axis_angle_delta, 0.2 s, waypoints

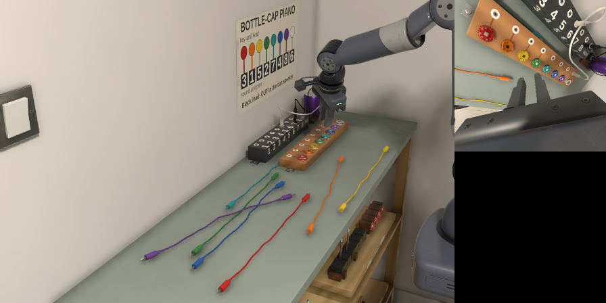R 498 -179 941, 18 -35 -92, 73 -58 37, 20. Base. Camera 30 1211 1467, 46 -80 -40, -87 -49 -2

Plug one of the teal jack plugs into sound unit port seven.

position: 0.9 3.6 -0.5; rotation: -0.54 0.63 0.55 9.0
base: 0.0 0.0 0.0
